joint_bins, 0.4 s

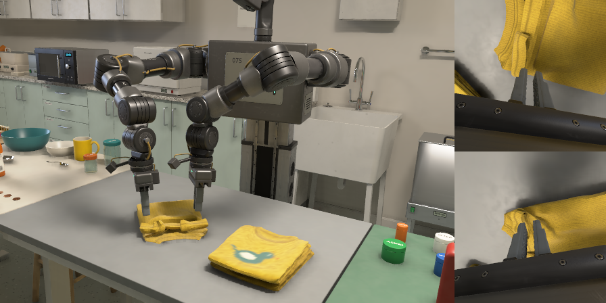R joints 88 21 -109 83 -64 2 26, 571 -161 829, 3 10 -99, -79 -60 -8, 12. L joints 96 -12 -123 88 -56 1 -43, 479 -40 830, 10 0 -99, -80 -60 -8, 12. Torso joints 733. Base. Camera 1515 458 1318, -90 -35 -27, -38 93 3

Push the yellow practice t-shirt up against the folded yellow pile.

122 137 128 141 137 114 129 20 116 123 135 123 114 116 129 21 128 128 128 128
